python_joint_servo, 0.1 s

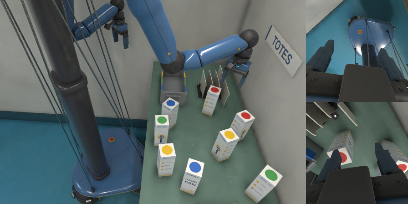R joints 28 18 92 0 -109 -42, 480 -434 206, 0 0 -100, 23 -97 0, 73. L joints 0 -21 132 0 -111 0, 294 215 200, 0 0 -100, 0 -100 0, 94. Torso joints 831. Base. Camera -313 -738 806, 49 52 -70, 75 -66 3
right.servo_j([0.497, 0.305, 1.598, -0.003, -1.907, -0.735])
right.gripper.move(0.073)
left.servo_j([-0.001, -0.365, 2.304, 0.002, -1.939, 0.000])
left.gripper.move(0.094)
torso.move(0.831)
base.move(0.000, 0.000, 0.000)

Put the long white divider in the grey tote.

right.servo_j([0.391, 0.366, 1.451, -0.002, -1.815, -0.839])
right.gripper.move(0.040)
